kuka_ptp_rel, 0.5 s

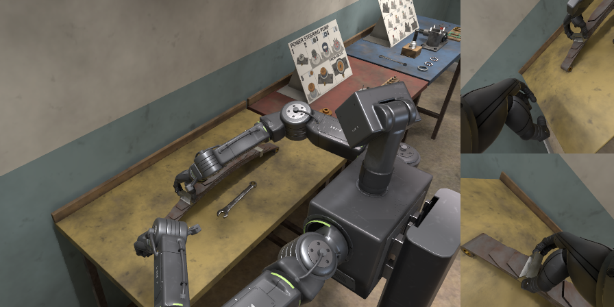R joints 94 2 -110 73 61 -63 84, 601 76 90, 0 0 -100, 100 2 0, 46, tips 13 6 104, 20 64 105, 5 64 105, -9 36 47, -18 35 43. L joints 121 92 -120 132 67 -61 40, 430 334 162, 0 0 -100, -100 10 0, 18, tips 14 -18 91, 14 -61 92, 6 -36 62, -8 -34 55, -18 -33 50. Torso joints 740. Base. Camera -175 727 1038, 53 -59 -61, -74 -67 1

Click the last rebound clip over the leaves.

R: PTP_REL {A1 -1.83, A2 0.14, A3 -0.40, A4 -0.76, A5 -1.25, A6 1.71, A7 0.03}
R: GRIP(31.1)
R: SET_thumb({thumb_x -0.6, thumb_y 3.0, thumb_z -1.2})
R: SET_index({index_x -0.8, index_y -1.7, index_z 0.0})
R: SET_middle({middle_x 0.3, middle_y -0.7, middle_z -0.9})
L: GRIP(17.8)
